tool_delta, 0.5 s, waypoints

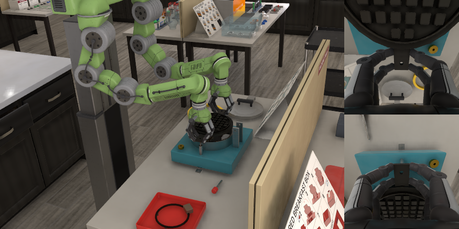R 58 939 1508, 0 100 0, -90 0 44, 27, tips 18 -21 146, 18 22 146, -18 21 146, -18 -21 146. L 170 940 1733, 0 100 0, -90 0 44, 27, tips 18 21 146, 18 -21 146, -18 -22 146, -18 21 146. Base. Camera 1092, -3 48 88, 100 7 0

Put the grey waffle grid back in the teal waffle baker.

R499500514500500500485t500511496i500484494m500484494r500518493 L499499514500500500485t500488496i500516494m500516495r500484495 B500500500
